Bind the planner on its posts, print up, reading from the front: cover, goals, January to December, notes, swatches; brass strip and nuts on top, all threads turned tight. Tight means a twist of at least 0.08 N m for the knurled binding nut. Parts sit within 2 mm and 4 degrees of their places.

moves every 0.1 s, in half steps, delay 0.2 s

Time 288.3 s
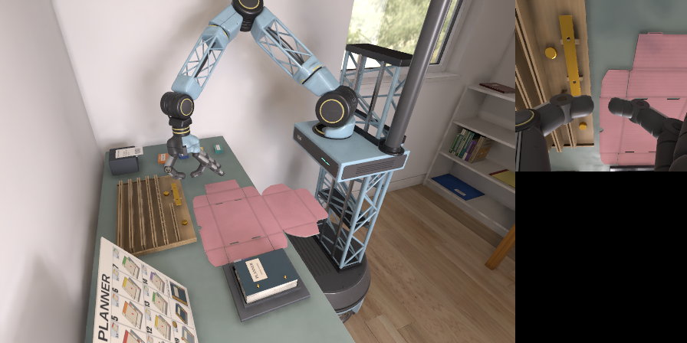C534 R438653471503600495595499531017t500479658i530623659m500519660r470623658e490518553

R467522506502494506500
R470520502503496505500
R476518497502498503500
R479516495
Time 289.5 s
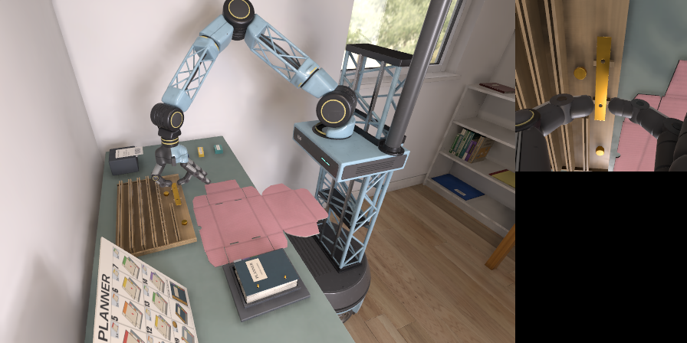C534 R425663472496600498593504536017t500479658i530623659m500519660r470623658e482525548

R498534501e486522500
R498534501e486522500
R501534502e486520498
R500532500e488516497
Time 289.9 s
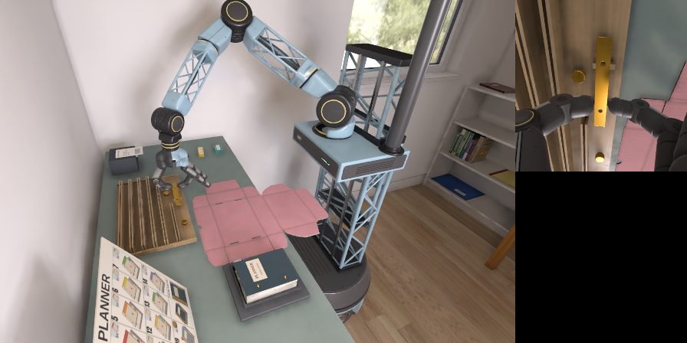C534 R424669472496600498593504536017t500479658i530623659m500519660r470623658e479529548

R501524502
R501516502
R500508500
hold
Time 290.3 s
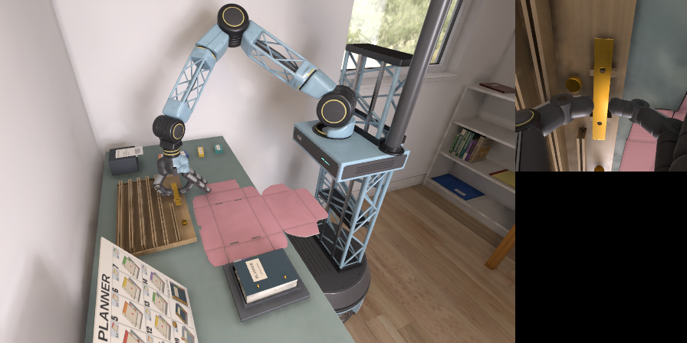C534 R424675473496600498593504536017t500479658i530623659m500519660r470623658e477532547

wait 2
Rt500504500i500502498m500496500
Rt500506500m500495500
Rt500501499m500499499
Rt500502498i500501499m500495497r500499500
